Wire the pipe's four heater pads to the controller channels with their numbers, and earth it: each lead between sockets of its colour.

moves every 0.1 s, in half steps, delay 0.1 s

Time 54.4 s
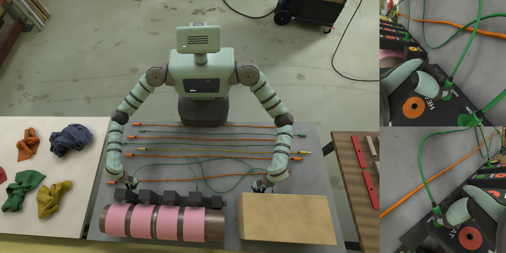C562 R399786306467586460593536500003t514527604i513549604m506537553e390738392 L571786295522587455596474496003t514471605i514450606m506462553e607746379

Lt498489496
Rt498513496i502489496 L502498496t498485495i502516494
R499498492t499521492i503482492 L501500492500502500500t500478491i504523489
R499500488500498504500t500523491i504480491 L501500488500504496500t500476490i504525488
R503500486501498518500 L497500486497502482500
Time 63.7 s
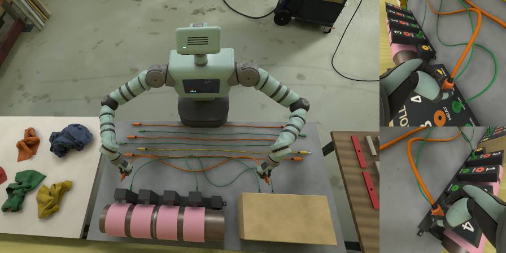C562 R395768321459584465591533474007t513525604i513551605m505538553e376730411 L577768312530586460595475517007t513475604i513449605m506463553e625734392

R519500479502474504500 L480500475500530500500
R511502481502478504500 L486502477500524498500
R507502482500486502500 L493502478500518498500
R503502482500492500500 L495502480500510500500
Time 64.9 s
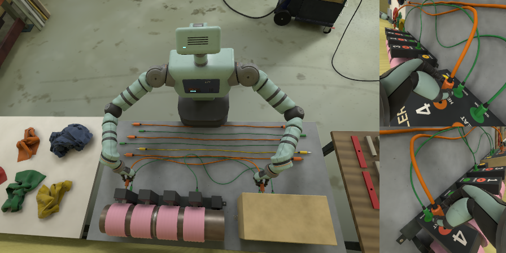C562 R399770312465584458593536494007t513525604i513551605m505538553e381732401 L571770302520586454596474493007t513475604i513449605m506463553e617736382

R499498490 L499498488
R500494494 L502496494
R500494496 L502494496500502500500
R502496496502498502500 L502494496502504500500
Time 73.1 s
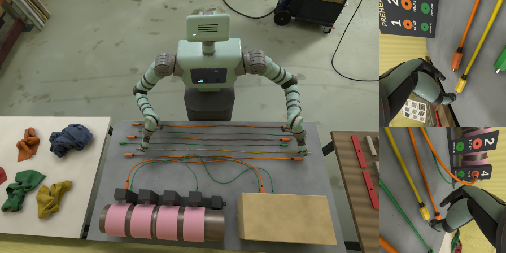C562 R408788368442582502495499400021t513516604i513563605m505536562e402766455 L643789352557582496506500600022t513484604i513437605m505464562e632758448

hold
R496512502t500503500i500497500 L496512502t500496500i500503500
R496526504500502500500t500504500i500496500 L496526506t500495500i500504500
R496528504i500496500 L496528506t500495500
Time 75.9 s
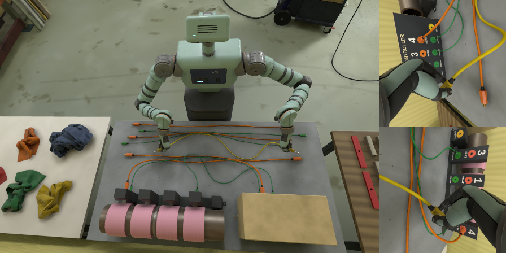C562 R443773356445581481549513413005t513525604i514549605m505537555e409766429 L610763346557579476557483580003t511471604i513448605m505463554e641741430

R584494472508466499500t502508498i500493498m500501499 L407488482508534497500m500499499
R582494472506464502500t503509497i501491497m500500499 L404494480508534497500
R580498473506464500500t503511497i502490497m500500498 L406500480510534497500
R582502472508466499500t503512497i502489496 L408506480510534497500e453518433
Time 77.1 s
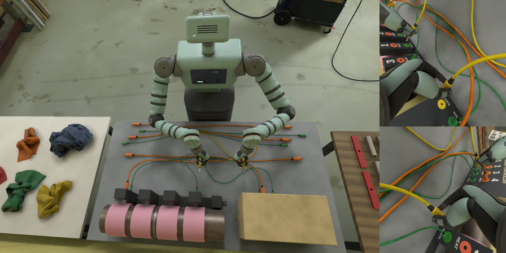C562 R498778333467585460594526478005t513526604i514549605m505538553e437757396 L552774329538582456592464512004t511471604i514448605m505462553e611749391

R532534464502480498500 L476552476504518498500
R516532471500488498500 L489544481502510500500
R505518484 L495526490
hold
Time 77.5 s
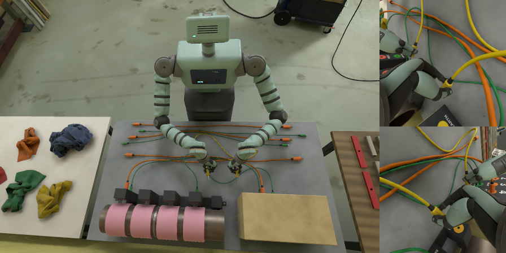C562 R506786324474587458596526494005t513526604i514549605m505538553e444755391 L545786322532583454592462496004t512471604i514448605m505462553e603753389

Rt503511497i501490497
Rt502507498i500494498 Lt504492498i500508498
Rt502505499i500495499m500500501 Lt504495499i500504499
R498498502i501495498 Lm500501501
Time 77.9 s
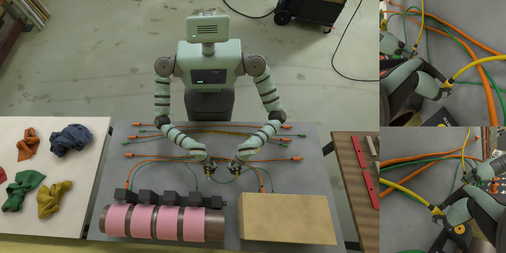C562 R506786324474587457596526495005t513526604i513549606m505538553e445755391 L545787322532583454593462496004t512471604i513448605m505462553e602753389

hold
R498498504m500500501 Lm500501502
hold
hold
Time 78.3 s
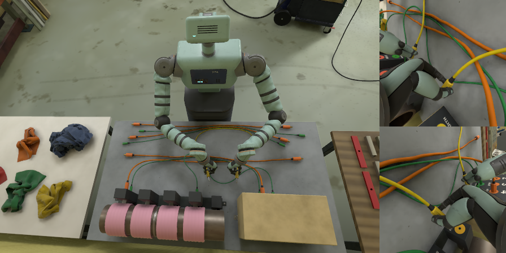C562 R506787324474587457596526494006t513525604i513549605m505538554e445755392 L545787322532583454593462496004t514472605i513448605m505463554e603753389

hold
B503503500
B513511500
B524519500
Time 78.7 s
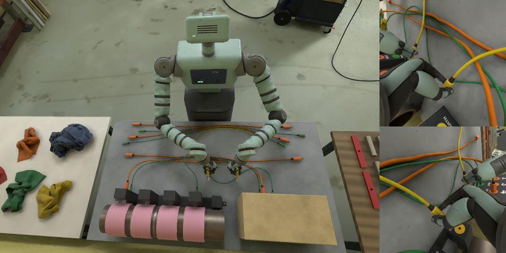C562 R507786324474587457596526494006t513525604i513549605m506538554e445755391 L546786322532583454592462496004t514472605i513448605m505463555e603753389

Lt500495498 B531524500
B529524500
B521517500
hold
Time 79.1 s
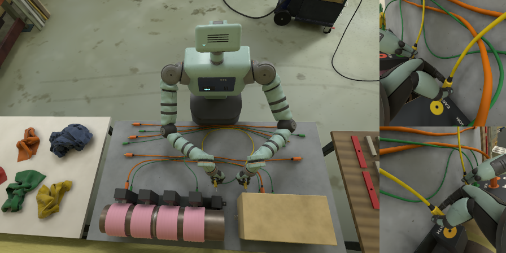C562 R517788308474587458596526495006t514525604i513549605m506538554e454755379 L556788306531583455593463496004t514472604i513447605m505463555e611753376

hold
hold
hold
hold
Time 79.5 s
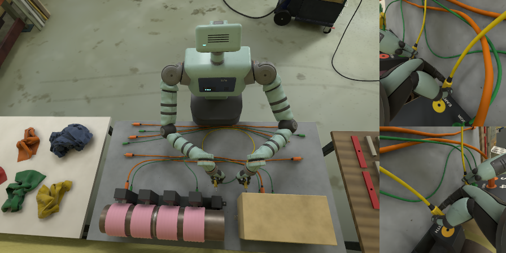C562 R516786311475586457597525494006t514525604i513549605m506538554e454755377 L555785309532582453592462496004t513472604i513447605m505463555e613753374

hold
hold
hold
hold
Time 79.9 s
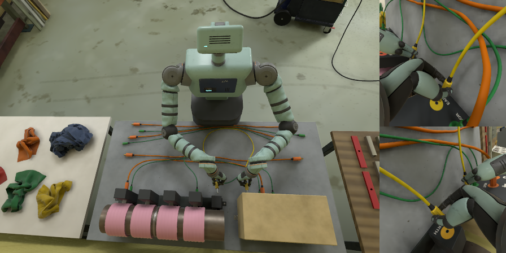C562 R517787308474587458596526494006t514525604i513549605m506538554e455755377 L556787306531583454593463496004t513472604i513447605m505463555e613753374

hold
hold
hold
R497504492 L500498494
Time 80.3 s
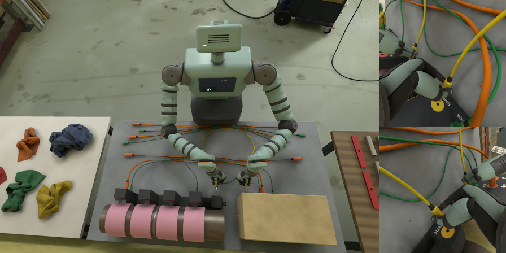C562 R517787309474587457596526494006t514525604i513549605m506538554e455755377 L556787307532583454593462496004t513472604i513447605m505463555e613753374

R493512488 L499496490
R491512489 L497494490
R493510488 L497494490
R495504488 L497496490
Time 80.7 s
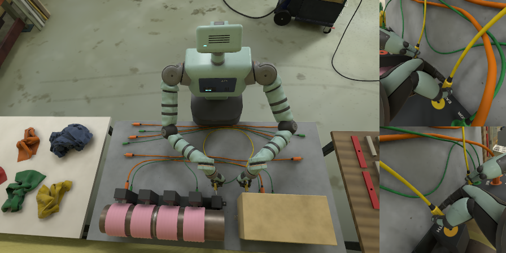C562 R516790306474587457596526494006t514525604i513549605m506538554e456755376 L556787305532583454593462496004t513472604i513447605m505463555e612753373

R499498490500502500500 L499498490t499495499i500506498
R504492494504506500500 L499498492
R506484496508508499500 L500496496500502500500
R508478495512510499500 L500496496500504500500
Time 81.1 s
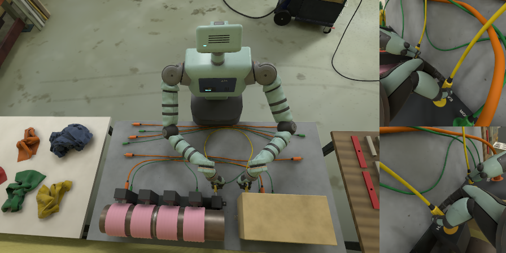C562 R516789304473588460596526492006t514525604i513549605m506538554e457754375 L555787302532583454593462496004t512472604i513448605m505463555e611752372

R508476493514512499500t500506498 L500496494500504500500
R503484492510508499500t500508498i501494499 L499496492
R499492492t499506498i500495499 L499496492
Rt499507498i500494498 Lt500493498i501506498
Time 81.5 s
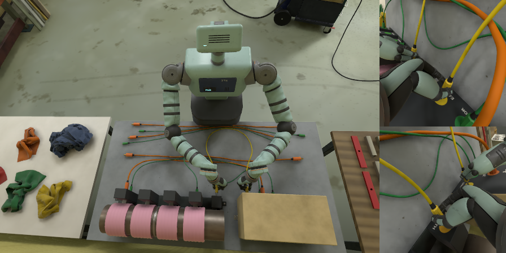C562 R517786303471591470596526488006t515525604i514550606m506538554e461749372 L556786301530583454593463494004t513472604i513448605m505463555e610751371

Rt499508497i501492497m500500499 Lt499492498i501507498m500499499
R498498498t499510497i502491497 Lt499490497i501509498
Rt499511497i502489497 L500498498t500489496i502510497
R498498498t499515495i502485494 L500498496t500485495i503515495
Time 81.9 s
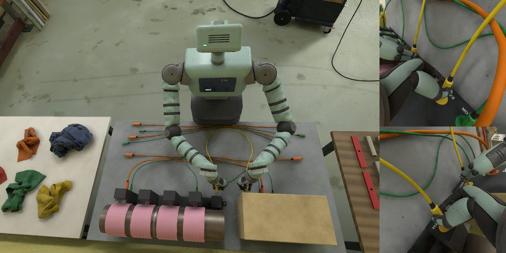C562 R517786302471591470596526488005t515526604i514549605m506538553e462749371 L555786300530583454593463494004t513472604i513448605m505462554e610751371

R497498492t501525490i504476488 L497498492500496500500t501476489i504524489
R495498486t502530485i506471483 L497500488500494500500t502471485i505529484
R493498480t501531485 L499500480t501470485
R492500474498500502500i506471484 L498500476500498496500t502471485i504529484m500500499
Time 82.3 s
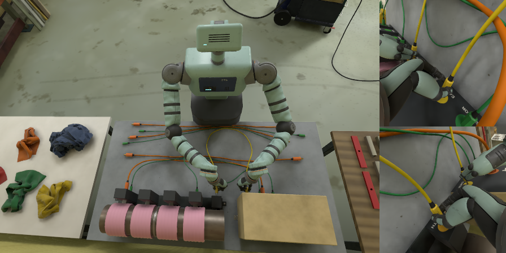C562 R517786301471591469596526488004t516527604i514548605m506538553e462748371 L555787299531583454593463496002t514470604i514449605m505462554e608751370

R497500480499500516500i506470483 L497500482497498484500
R497500484500500524500t501530486i506470482 L495500484496500470500
R495500482500502504500 L495502482497500462500
R491500483499502478500 L497504482498498466500
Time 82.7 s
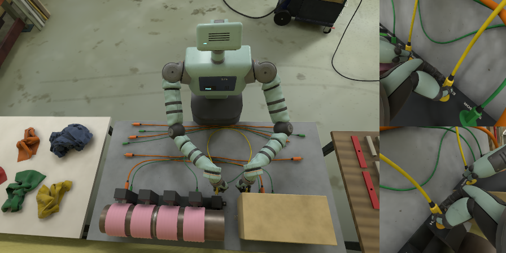C562 R517786299463588470593535489004t517527604i514548605m506538553e467744369 L555786298544577453586449496002t515470604i514449605m505462553e604749367

R485500485496500466500 L501500484497498492500t502470484
R485500485496500468500 L505498486501500522500
R493500484500500494500 L507500487502500536500
R499502486499500522500 L507498487500500532500
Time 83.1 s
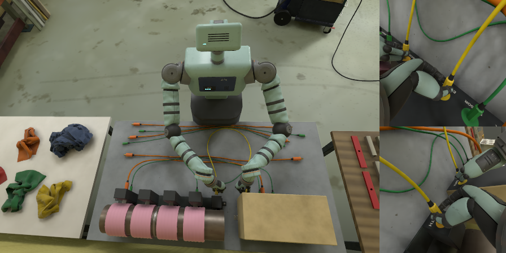C562 R516786299481593469598516488004t519527604i514548605m506538553e462748371 L555786296543578454587450496002t516470604i514449605m505462553e603748366

R501502484500502536500 L503500488500500506500
R499502482500502534500 L497502486499498478500
R493500482499502508500 L495504486498498464500
R487500481499500478500 L497504484498500466500
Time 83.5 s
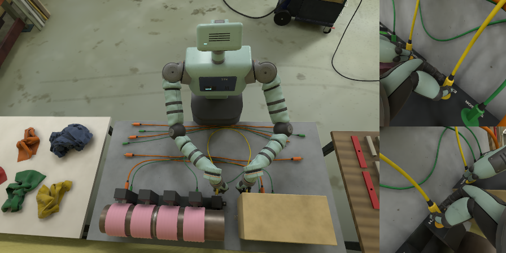C562 R517786298462588470593536489004t521526604i514547605m506538553e468743368 L555786296544577454586449497002t516470604i514449605m505462553e603748366

R483500479498500464500 L501500482497500492500
R484500477496502468500 L505500482499498522500
R493502478498502494500 L507500482502498534500
R499502484499500520500 L507500482502500534500
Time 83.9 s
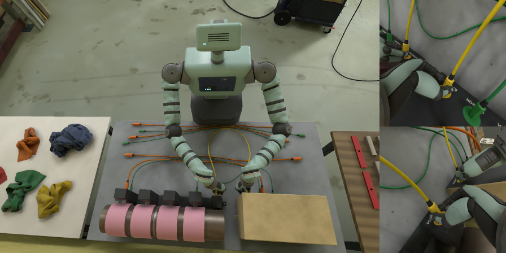C562 R516786296481593469598516488004t520526604i514548605m506538553e463746370 L555786295543578454587450497002t517470604i514449605m505462553e602747365

R499502492501500520500 L503500488499500522500
R498502496 L500502494
R498502498 L498502494500498502500
hold
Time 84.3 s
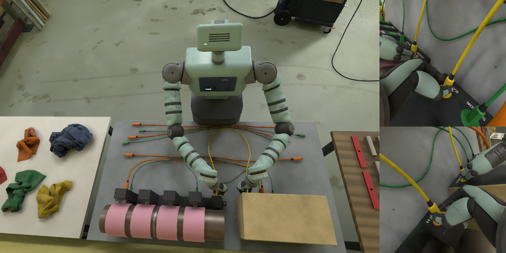C562 R517786296472591470596526488004t520526604i514547605m506538553e466744369 L555786295532583454592462496002t517471604i514449605m505462553e605749367

hold
R493500490t499533483i507469481m500500499 Lt500477490i503522490
R493502484498500504500t500535481i507468479 Lt500492497i501508497
R495502484499500518500 Lt500501500i500499500
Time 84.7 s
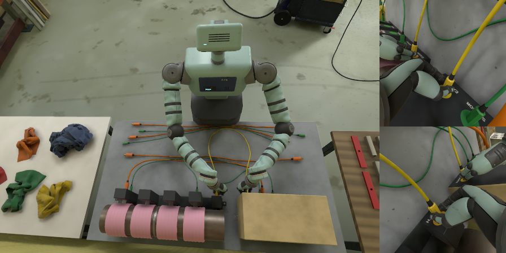C562 R517786296472591470596526489004t520526604i514547605m506538553e466744369 L555786295532583454592462496003t517471604i514449605m505462553e606749367

R495502486502500526500t498535481 Lt500501500i500499500
R493502486500500504500 L499502492t500502500i500498500
R487500487497502478500 Lt500502500i500498500
R483500489496502466500 Lt499507500i500495500m500500501
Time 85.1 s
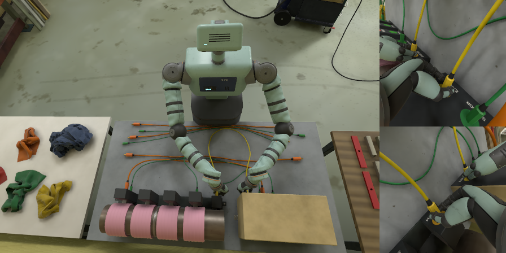C562 R517786295467590470594531489004t522525604i514546604m506538552e469741367 L555787294532583454593462497007t517473604i514446605m505462553e605749367

R483500489496502468500 Lt497511500i499489500m500501505
R489502489498502494500 L498498498i499491500m500502506
R495504488499502522500 Lt497506500i499495500m500501506
R499504488500500536500 Lm500500505
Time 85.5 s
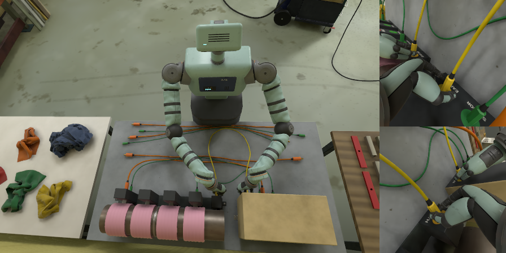C562 R517786295477592469597520489004t522526604i514547605m506538552e464745369 L555787294532583454593462497020t515483604i513437605m505464557e605749367

R499504488500500534500
R493502488498502506500 Lt499500500m500500503
R487500489497502478500
R483500489496502466500 Lm500500501
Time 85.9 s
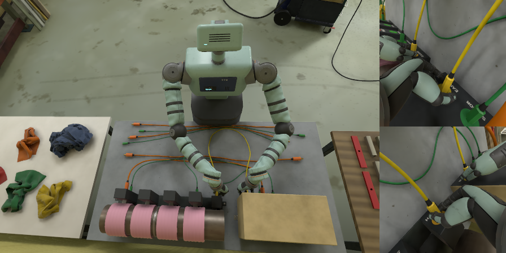C562 R517786295467589470594531489005t522524604i514546604m506538552e469741367 L555787294532583454593462497022t513484604i513437605m505464562e605748367

R483500487496502468500
R489502485498502494500
R493502486499502520500
R497502492501500520500
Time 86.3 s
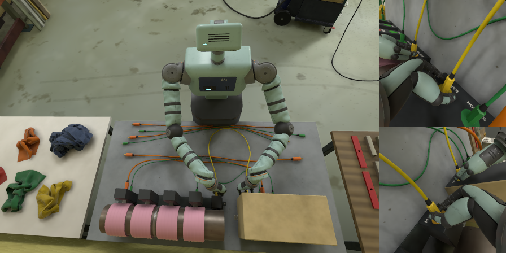C562 R517786295477592469597520489004t522525604i514546604m506538552e464745369 L555786294532583454593462497021t513484604i513437605m505464562e605749367

R498502496
hold
R494500496498502500500
hold
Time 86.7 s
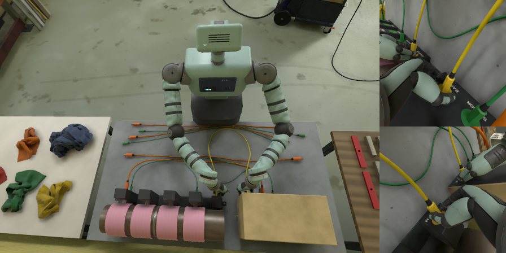C562 R517786295472591470596526489005t522525604i514546604m506538552e467743368 L555787294532583454593462497021t513484604i513437605m505464562e605748367

hold
hold
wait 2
L496498498
hold
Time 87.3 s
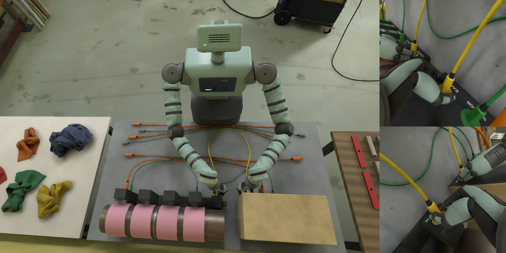C562 R517786295472591469596526489005t522525604i514546604m506538552e466744368 L555787294532583454593462497021t513484604i513437605m505464562e605749367

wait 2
R496500498t498520493i503483492 L498498502t500498500i500502500
R494500500t501500500i500499500 L498498504t500491499i500509499m500500498
R494490502t500499500i500501500 L500490504t500497500i500503500m500499500
R490478505t500499500i500501500 L500480504t500501500i500499500
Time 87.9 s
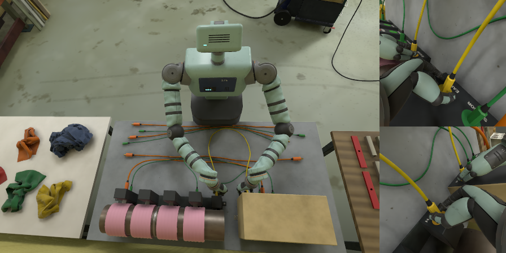C562 R517786295472591469596526489006t522524604i514547604m506538552e466744368 L554787294532583454593462497018t513482604i513439605m505464562e605749367

R481464515t500498499i500501499 L501468508m500500501
R470456526498502500500t500497500i500500499 L503458514
R456454535498510500500t497493500i500509500m500499504 L505450520498494502500e514494501
R443454542496518500500t494493501i499512501m500499503 L512444523496486504500
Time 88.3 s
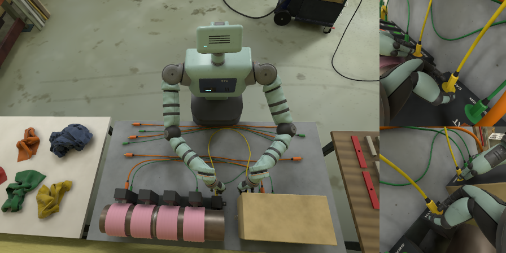C562 R513780298472591469596526488009t522522604i514549604m506538552e460745369 L555781295532583454593462497019t513483604i513438605m505463562e608747367

R427458545494522498500t493495500m500499507 L520440529496482506500
R417464548496526498500t494498500m500499506 L528438534496480506500
R411470550496528500500t496500500i500503500m500500505 L535444538496480506500
R407474548494528500500m500501504 L541448539496478506500
